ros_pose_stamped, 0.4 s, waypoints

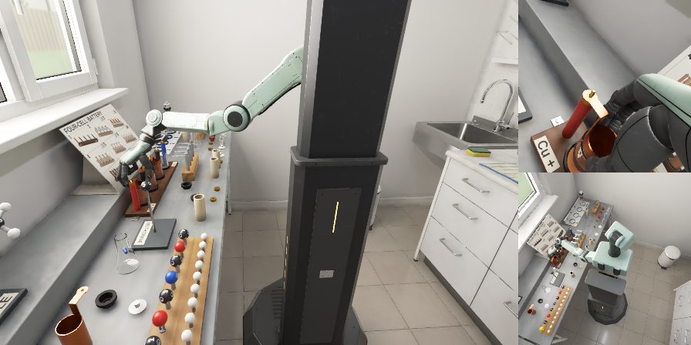R 149 691 110, -12 -6 -99, -53 84 1, 45, tips 20 24 148, 32 87 150, 8 89 150, -13 52 67. Base. Camera -845 277 627, 90 -6 -44, -6 -100 1
pose: {position: {x: 0.1487, y: 0.6914, z: 0.1103}, orientation: {x: 0.278, y: -0.958, z: 0.012, w: 0.065}}
gripper: {position: 0.0453}
thumb: {thumb_x: 0.0200, thumb_y: 0.0239, thumb_z: 0.1482}
index: {index_x: 0.0315, index_y: 0.0874, index_z: 0.1499}
middle: {middle_x: 0.0082, middle_y: 0.0893, middle_z: 0.1497}
ring: {ring_x: -0.0135, ring_y: 0.0519, ring_z: 0.0671}
base: {forward: 0.0000, left: 0.0000, turn_left: 0.000}

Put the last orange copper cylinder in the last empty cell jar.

pose: {position: {x: 0.1488, y: 0.6916, z: 0.1129}, orientation: {x: 0.278, y: -0.958, z: 0.012, w: 0.065}}
gripper: {position: 0.0547}
thumb: {thumb_x: 0.0200, thumb_y: 0.0193, thumb_z: 0.1484}
index: {index_x: 0.0305, index_y: 0.0934, index_z: 0.1499}
middle: {middle_x: 0.0082, middle_y: 0.0921, middle_z: 0.1498}
ring: {ring_x: -0.0134, ring_y: 0.0501, ring_z: 0.0749}
base: {forward: -0.0001, left: 0.0000, turn_left: 0.000}
